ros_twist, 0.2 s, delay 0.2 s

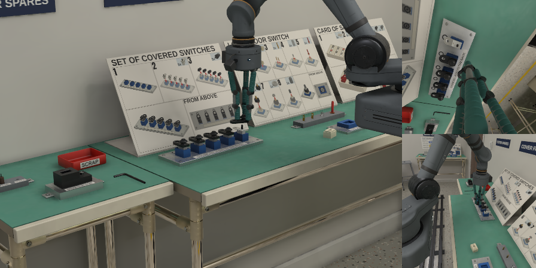R 444 291 105, 0 0 -100, -45 -89 0, 21. Base. Camera -892 1603 601, 73 -63 -28, -66 -75 -2

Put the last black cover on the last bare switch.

twist: {linear: {x: 0.064, y: -0.055, z: -0.005}, angular: {x: 0.01, y: 0.00, z: -1.59}}
gripper: {position: 0.000}
cmd_vel: {linear: {x: 0.000, y: 0.000}, angular: {z: 0.00}}
